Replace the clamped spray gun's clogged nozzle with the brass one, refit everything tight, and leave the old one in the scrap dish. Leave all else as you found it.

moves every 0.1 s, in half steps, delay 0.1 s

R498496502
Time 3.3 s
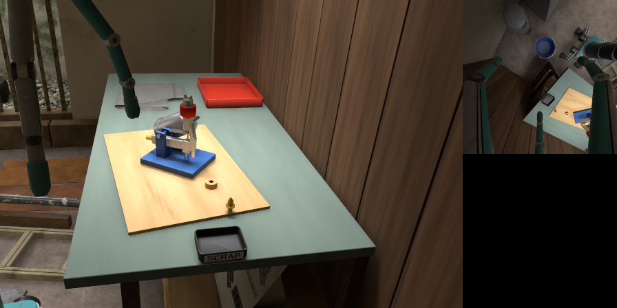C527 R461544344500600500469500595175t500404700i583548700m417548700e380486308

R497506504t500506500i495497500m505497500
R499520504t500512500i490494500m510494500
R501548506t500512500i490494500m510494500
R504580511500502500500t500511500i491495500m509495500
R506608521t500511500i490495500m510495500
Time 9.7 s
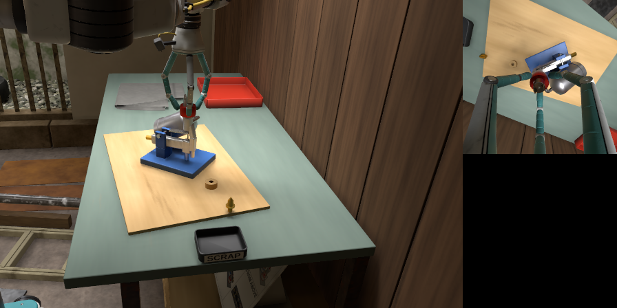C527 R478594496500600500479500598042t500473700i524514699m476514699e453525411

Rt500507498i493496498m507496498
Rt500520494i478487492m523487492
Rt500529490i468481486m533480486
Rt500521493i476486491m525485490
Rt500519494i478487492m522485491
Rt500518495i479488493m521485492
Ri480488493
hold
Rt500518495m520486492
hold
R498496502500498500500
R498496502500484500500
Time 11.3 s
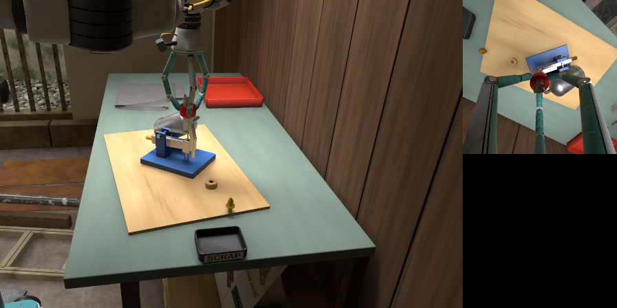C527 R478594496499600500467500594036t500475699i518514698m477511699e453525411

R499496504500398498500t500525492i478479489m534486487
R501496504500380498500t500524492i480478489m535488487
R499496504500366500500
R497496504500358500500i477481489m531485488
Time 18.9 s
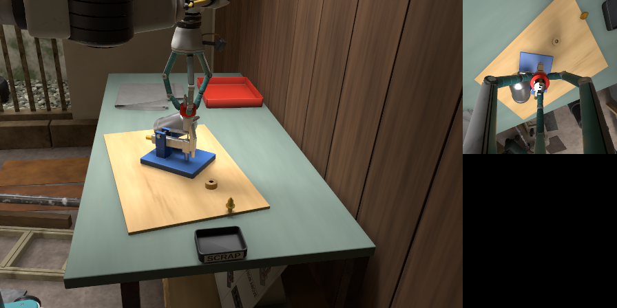C527 R478594496500600500434500425035t500476698i521512699m480512698e453523411

R498496502500346500500
R498496502502346500500
R496496501502346500500
R496496501502346500500
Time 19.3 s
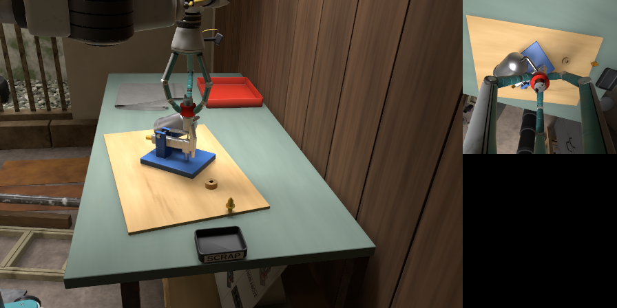C527 R478594496500600500510500401035t500476698i521513699m480513698e453522411

R495496503500344500500t500523492i471480487m529482487
R495496503500344500500
R495496503500344500500
R495496503500346500500t500524492i470479486m531481486
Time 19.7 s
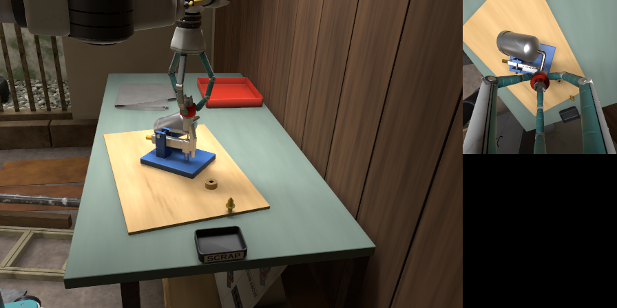C527 R479594496500600500580500440035t500476698i521513699m480513698e453522411

R495496503500346500500t500525492i469478486m532481486
R495496503500352500500t500519494i476483490m525485490
R495496503500388500500t500507499i492494498m509495498
R496496501500430500500t500499500i501500500m499500500
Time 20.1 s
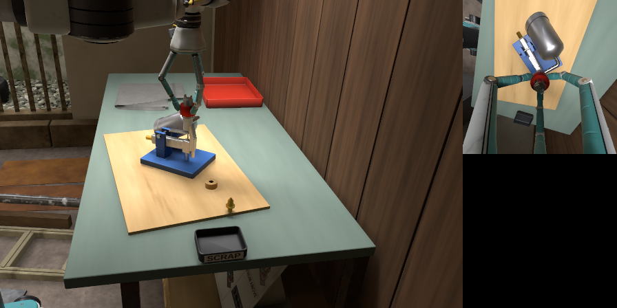C527 R479594496500600500598500518035t500476698i521513698m480512698e453521411

Rt500499500i501501500m499501500
Rt500498500i502500500m499501500
Rt500498500i502500500
R498498502t500497500i503501500m499501500
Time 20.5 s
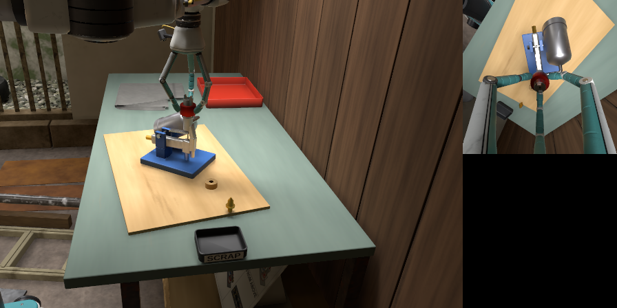C527 R478594496500600500589500546041t500474698i522514699m476514699e453521411

Rt500499500m499502500
hold
R498498502500508500500t500499500i502501500m498501500
R498498502500546500500t500497500
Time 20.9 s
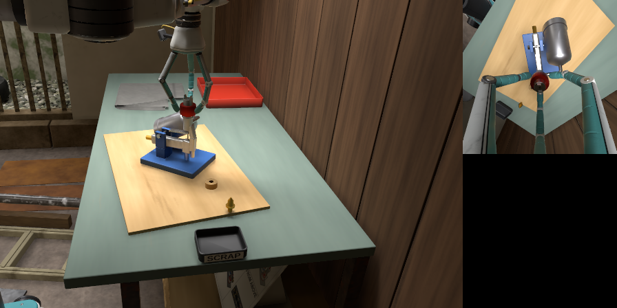C527 R478594496500600500588500547045t500472698i525515699m475515699e453521411

R498498502500590500500t500497501m498500500
R498498502500626500500t500498501
R498498502500644500500i501500501
R496498499500652500500
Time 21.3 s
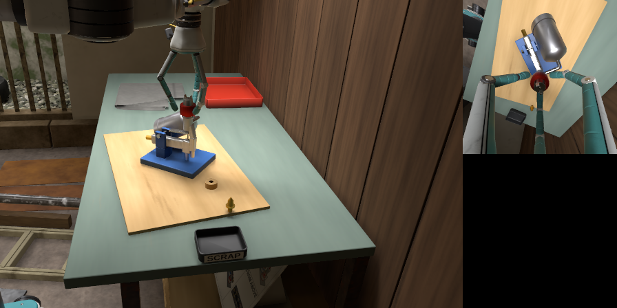C527 R478594496500600500599500512049t500469699i527516699m473515699e453521411

R496498499500654500500m499501500
R496498499500654500500
R498498502500654500500
R498498502500654500500
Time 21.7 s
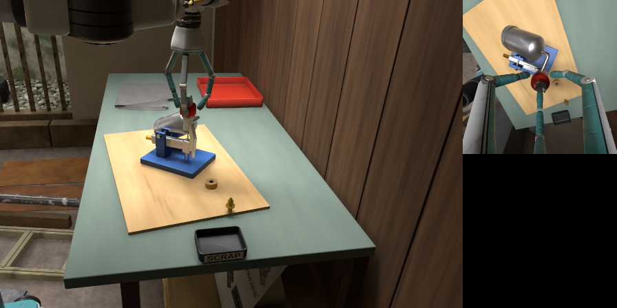C527 R478594496499600500577500436051t500469699i528516700m473516699e453522411

R498498502500656500500
R496498501498656500500
R496496501498656500500
R496496501498654500500
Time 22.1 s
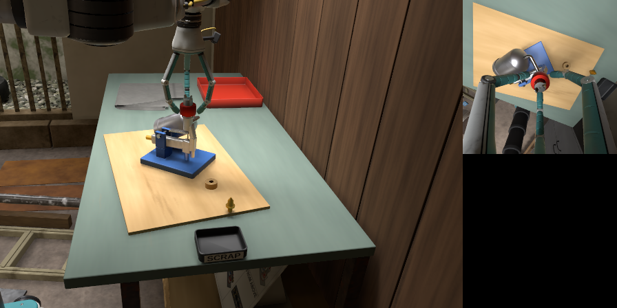C527 R478594496499600500505500400051t500469699i528516700m472516699e453522411

R498496502500654500500
R498498502500654500500
R498498502500656500500
R498498502498656500500
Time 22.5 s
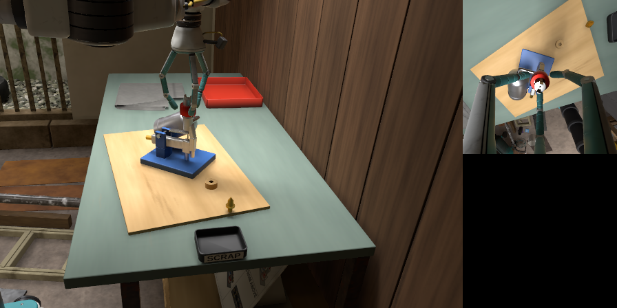C527 R478594496499600500430500428051t500469699i528516700m472516699e453523411

R498498502498656500500
R498498502498654500500
R498498502500654500500
R496498501500656500500
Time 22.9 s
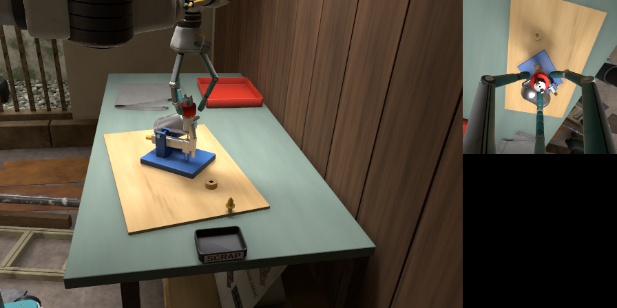C527 R478594496499600500400499503051t500469699i528516700m472516699e453523411

R496498501500656500500
R496498501500656500500
R496498501498648500500t500503500i497498499m502499500
R498498502498610500500t500505500i495497499m504498500
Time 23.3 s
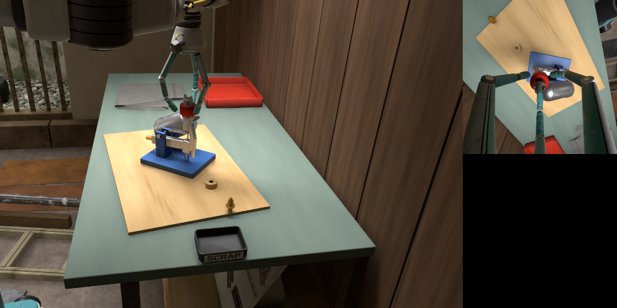C527 R478594496500600500435500576051t500469699i528516700m472516699e453524411

R498498502500568500500t500505500i495497500
Rt500505500i496498500m504498500
R496498499500510500500t500499500i497498500m503498500
Rt500506498i493496498m507496498
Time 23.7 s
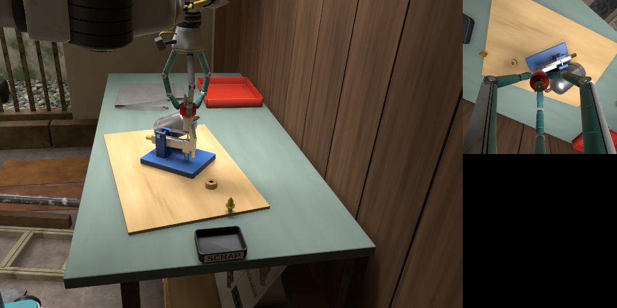C527 R479594496500600500478500598041t500473700i523513699m476514699e453525411

R496498501500490500500t500518494i478487492m520488493
R498498502500452500500t500529490i466480485m533480486
R498496502500408500500m534480485
R498496502500374500500
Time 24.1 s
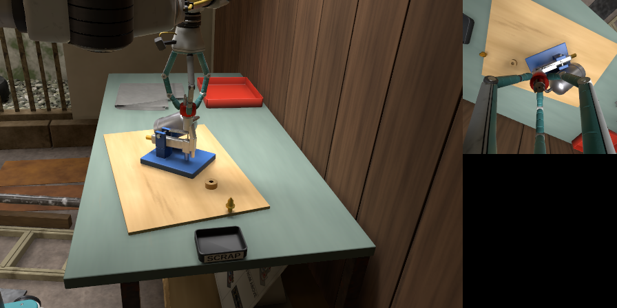C527 R478594496499600500473500596036t500475698i519512699m479513699e453525411

R497496504500356498500t500525492i469481486m532481486
R497496504500350498500m531481487
R497496504500346498500i470481487m531482487
R497496504500346500500
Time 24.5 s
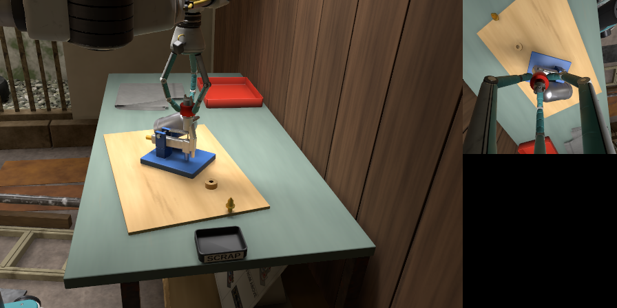C527 R478594496500600500417500556035t500476698i520512699m479513698e453524411

R497496504500346500500t500524492i470482487m530482487
R497496504500346500500
R495496503500344500500
R495496503500344500500
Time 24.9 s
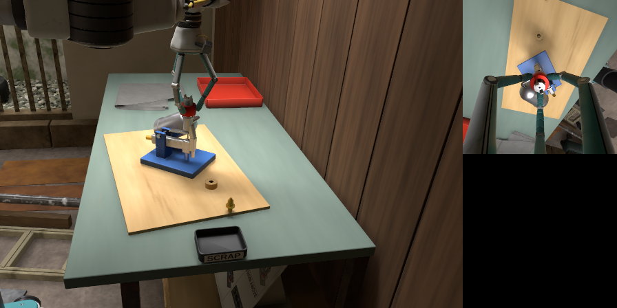C527 R479594496499600500403499477035t500476698i520512699m479513698e453523411

R495496503502344500500t500525492i469481486m531481487
R495496503502346500500
R495496503502346500500
R495496503500346500500
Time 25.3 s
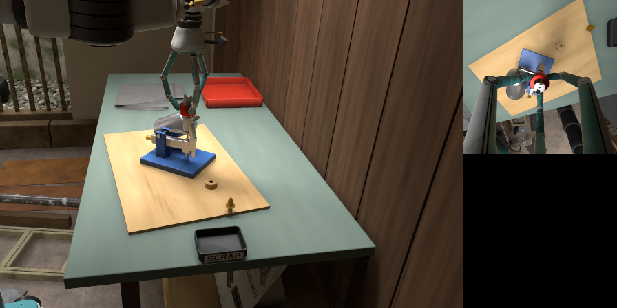C527 R479594496499600500451499413035t500476698i520512699m479513698e453523411

R493496503500346500500
R493496503500346500500
R493496503502344500500
R494496501502344500500
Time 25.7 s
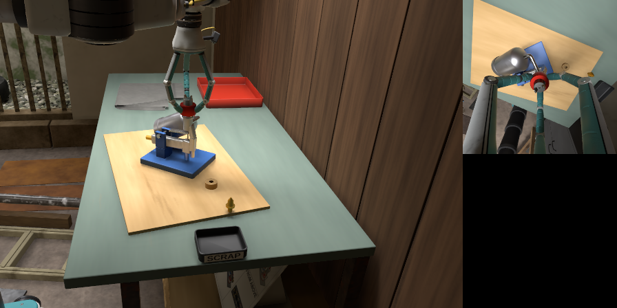C527 R479594496500600499530500405035t500476698i520512699m479513698e453522411

R494496501500344500500t500523493
R494496501500346500500
R494496501500346500500i470482487m530481487
R496496501500346500500
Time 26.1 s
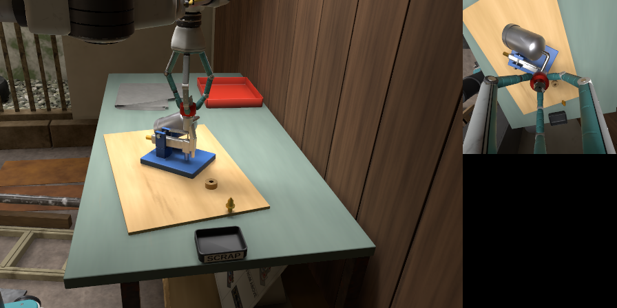C527 R479594496500600500591500458035t500476698i520512699m479513698e453522411

R496496501500352500500t500517495i477486491m523486491
R496496501500388500500t500506499i492495498m508495498
R496496501500430500500t500499500i501500500m500501500
Rt500499500m500501500
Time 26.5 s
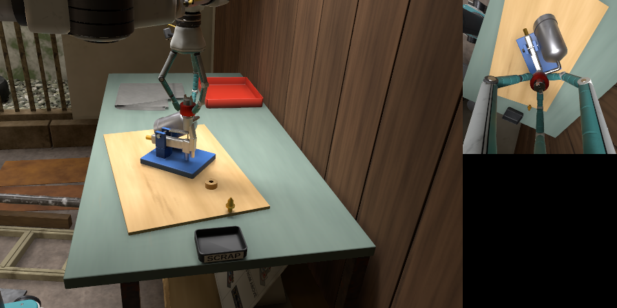C527 R478594496500600500594500533036t500476698i519513699m478513699e453521411

Rt500498500i502500500m499501500
Rt500498500i502500500m499501500
Rt500497500i503501500m498502500
hold
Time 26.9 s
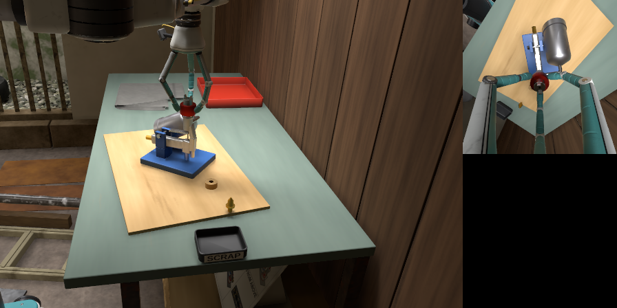C527 R478593496500600500589500546041t500473698i522514699m476514699e453521411

Ri504502500m498501500
R498498500500508500500t500498500
R498498500500546500500t500498501i503501500m499500500
R498498500500590500500t500498501m499500500
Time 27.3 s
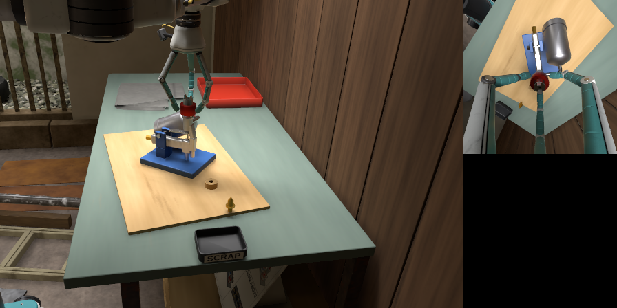C527 R478593496500600500589500546048t500470698i526516699m474516699e453521411

R498498502500626500500
R496498501500644500500
R496498501500652500500
R496498501500654500500
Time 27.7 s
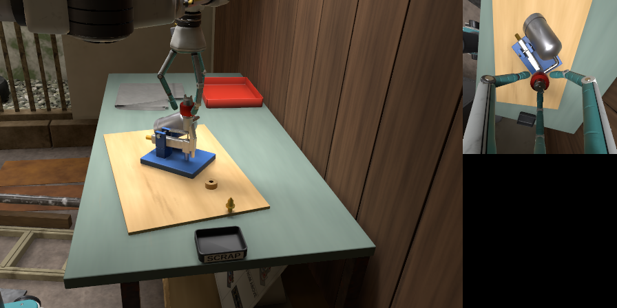C527 R479593496500600500600500493050t500468699i527516699m473516699e453521411

R498498502500654500500
R498498502500654500500
R498498502500654500500
R496498501500656500500
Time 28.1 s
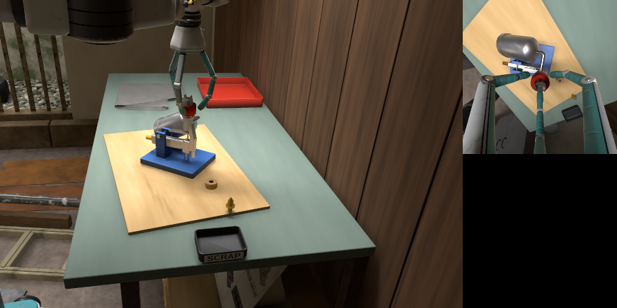C527 R478593496500600500562500422050t500468699i527516699m473516699e453522411

R496498501500656500500
R496498501500656500500
R498498502500654500500
R498496502500654500500
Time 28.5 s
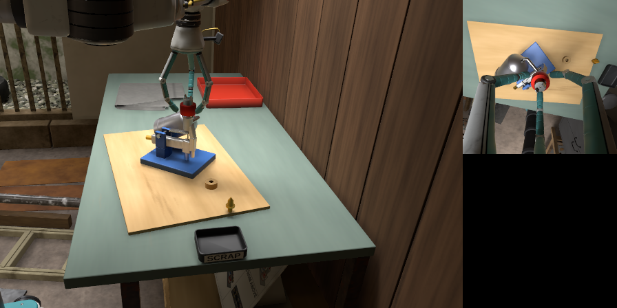C527 R478593496500600500484500401050t500468699i527516699m473516699e453522411

R498496502500654500500
R498496502500656500500
R496498501500656500500
R496498501500656502500
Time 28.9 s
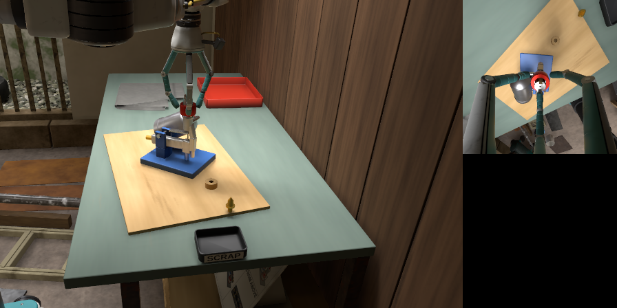C527 R478593496500600500417500445050t500468699i527516699m473516699e453523411

R498498502500654502500
R498498502500654500500
R498498502498654500500
R496498501498656500500
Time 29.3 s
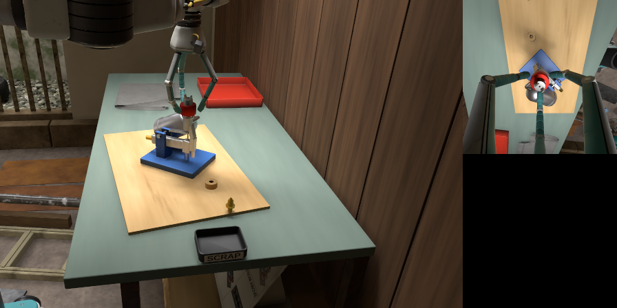C527 R478593496500600500403500524050t500468699i527516699m473516699e453523411

R496498501500656500500
R498498502500648500500t500503500i498499500m501499500
R498498500500612500500t500505500i496498500m503498500
R498498500500568500500t500505500
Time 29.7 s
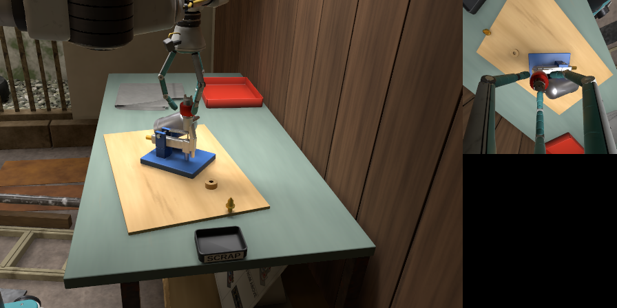C527 R478593496500600500452500587050t500469699i527516699m473516699e453524411

Rt500505500i496498500m503498500
R496498501500510500500t500501500i497498500m503498500
R496498501i501500500m499500500
R496498501500490500500t500512497i487492496m513492496
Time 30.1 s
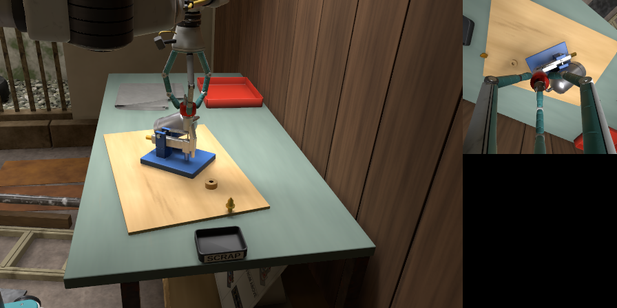C527 R479593496500600500479500598040t500474700i523514699m477513699e453524411

R496498501500452500500t500524492i473484489m527484490
R498498502500408500500t500531488i464479484m536480484
R498496502500372500500t500528490i468479486m534482486
R497496504500354500500t500525491i470479487m532483487
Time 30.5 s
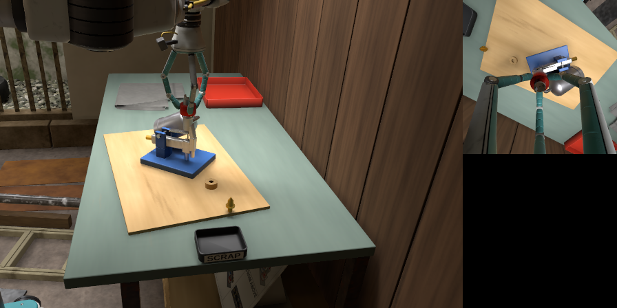C527 R478594496500600500461500592035t500476698i520514698m478512698e453524411

R495496503500348500500t500524492i471479487
R495496503500346500500i472479488m531483488
R495496503500346500500m530484488
R495496503500344498500
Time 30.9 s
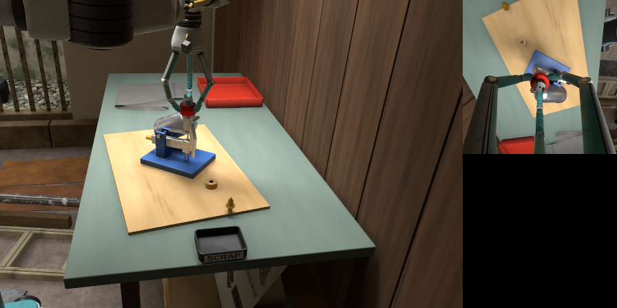C527 R479593496499600500407499537035t500476698i520513698m479512698e453524411

R496496501500344498500
R496496501500344498500
R496496501500346500500
R496496501500346500500
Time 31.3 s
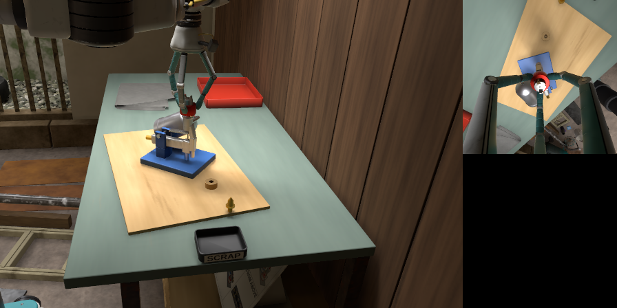C527 R479593496500600500410500457035t500476698i521513698m480512698e453523411

R496494501500344500500
R496494501500344500500
R496494501500344500500
R496494501502344500500
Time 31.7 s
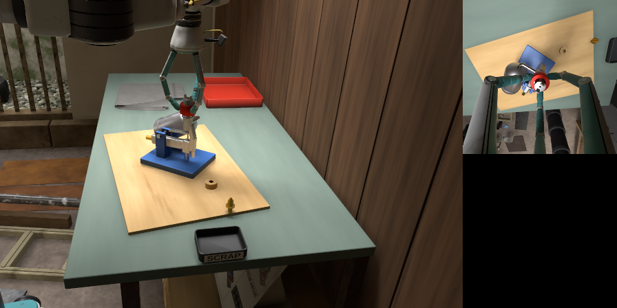C527 R478593496500600499471499404035t500476698i521513699m480512698e453522411

R496494501502344500500t500523492m528483488
R496494501502346500500
R496494501500346500500
R496492501500344500500
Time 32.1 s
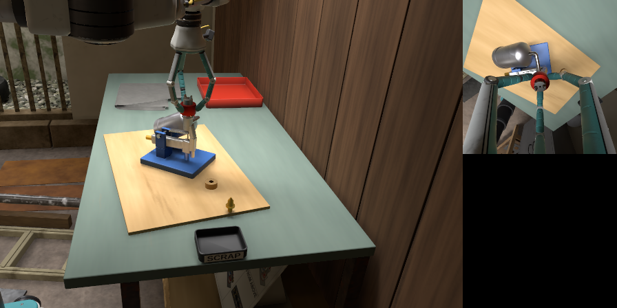C527 R478593496500600500551500414035t500476698i521513699m480512698e453522411

R496492501500344500500
R496492501500344500500
R496492501500344500500
R498494502500352500500t500523493i470479487m529483488
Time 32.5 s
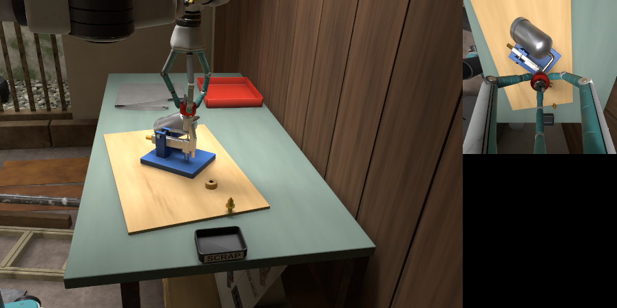C527 R478593496500600500598500480035t500477698i521513699m480512698e453521411

R498498502500392500500t500524492i469479486m530482487
R498498502500436500500
hold
hold
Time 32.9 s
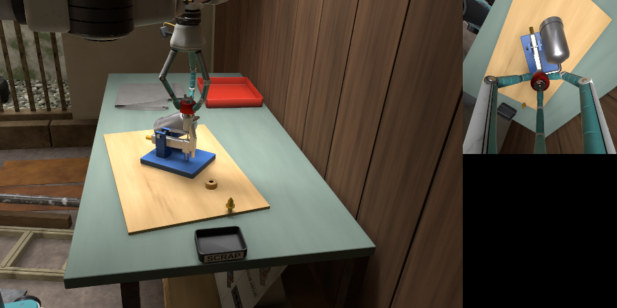C527 R478592496500600500590500543035t500476698i521513699m480512698e453521411

R498498502
hold
hold
R498484502
R498470502
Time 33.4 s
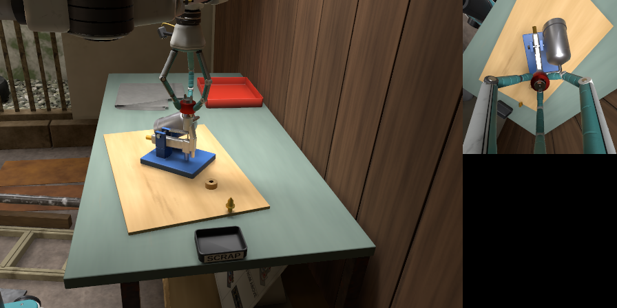C527 R478592496500600500588500547035t500476698i521513699m480512698e453521411

R498448502
R494434497
R491424480
R485426457
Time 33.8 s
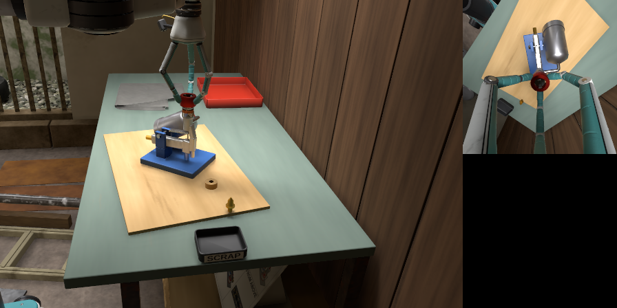C527 R479586496500600500588500547035t500476698i521513699m480512698e453518411

R480460426
R474504400
R472554392
R473588398
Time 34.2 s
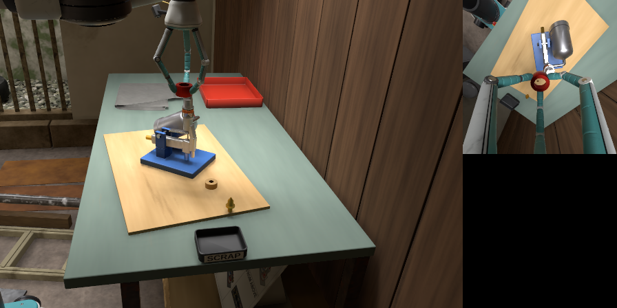C527 R476579487500600500588500547035t500476698i521513699m480512698e454514401

R476612415
R481626432
R483636448
R487642459
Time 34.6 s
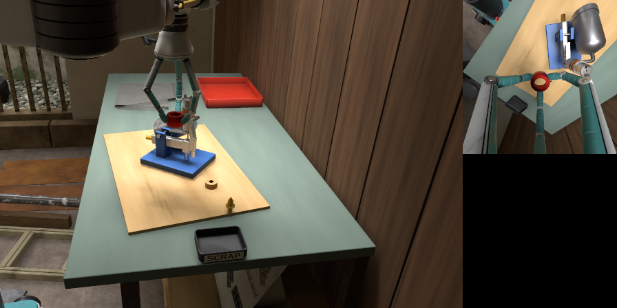C527 R473595472500600500589500546035t500476698i521513699m480512698e453522386

R489644472
R491644480
R494632487
R495616493500500500500
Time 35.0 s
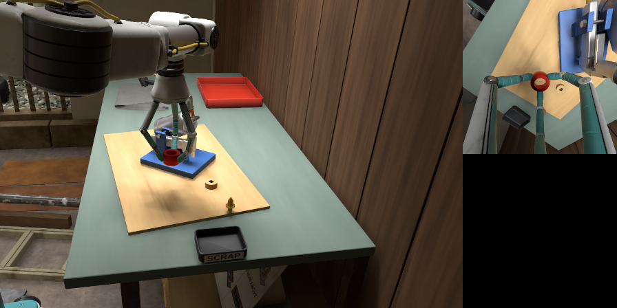C527 R472617467500600500589500547035t500476698i521513699m480512698e452533381

R494586497
R496556499t500518495i476483490m523485491
R496530501t500506499i492494498m508495498
Rt500499500i501500500m499500500
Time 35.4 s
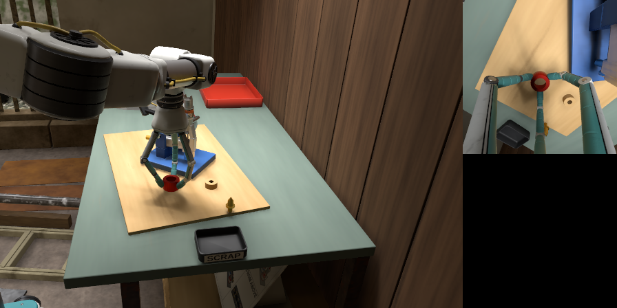C527 R471633466499600500589501547035t500476698i521513699m480512698e450541382

R498504502t500499500i501501500m499501500
Rt500499500i501501500m499501500
Rt500499500i501501500m499501500
Rt500495500i505503500m495503500
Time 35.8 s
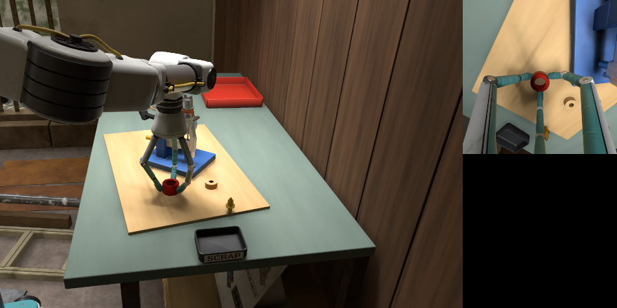C527 R471635466500600500589500547040t500474699i523514699m478514699e450542382

Rt500493500i505503500m494503500
Rt500495501m495502501
hold
hold
hold
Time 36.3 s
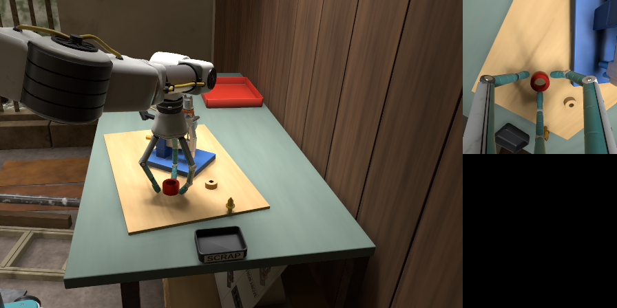C527 R471635466500600500589500547053t500467700i528517699m471517700e450542382

R498484500
R498466502t500503500i499499501m503499500
R498432502t500505500i497498501m504497500
R497400504t500505500i497497500m504497500
R499374506t500504500i496497500m504498500
